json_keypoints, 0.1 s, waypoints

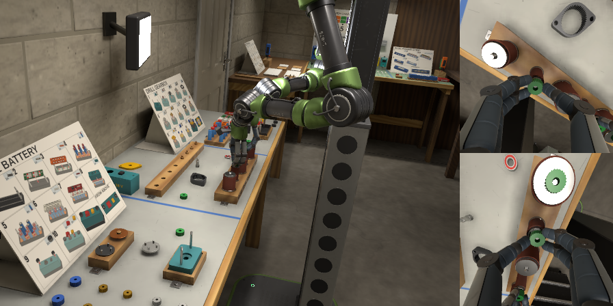R 243 -67 106, 0 0 -100, -93 -37 0, 16, tips 0 -17 144, 12 17 146, -12 15 145. L 241 92 106, 0 1 -100, 53 -85 -1, 15, tips 0 17 145, 12 -15 146, -12 -15 146. Base. Camera -20 1394 648, 20 -91 -36, -97 -24 8
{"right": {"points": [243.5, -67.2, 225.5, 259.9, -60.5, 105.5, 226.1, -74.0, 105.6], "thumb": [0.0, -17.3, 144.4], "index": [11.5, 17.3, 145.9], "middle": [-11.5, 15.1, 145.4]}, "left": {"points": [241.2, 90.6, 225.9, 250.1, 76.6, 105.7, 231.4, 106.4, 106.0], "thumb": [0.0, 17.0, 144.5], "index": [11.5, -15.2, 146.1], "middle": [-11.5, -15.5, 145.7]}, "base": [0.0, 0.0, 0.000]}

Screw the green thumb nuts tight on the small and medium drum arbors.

{"right": {"points": [244.4, -69.1, 225.3, 254.3, -72.5, 105.2, 234.2, -65.1, 105.3], "thumb": [0.0, -6.9, 141.0], "index": [11.5, 8.5, 143.4], "middle": [-11.5, 9.6, 143.9]}, "left": {"points": [240.6, 89.5, 224.9, 238.5, 80.3, 104.8, 242.2, 100.0, 104.9], "thumb": [0.0, 6.3, 140.6], "index": [11.5, -5.6, 142.2], "middle": [-11.5, -7.8, 143.0]}, "base": [-0.7, -0.8, 0.000]}
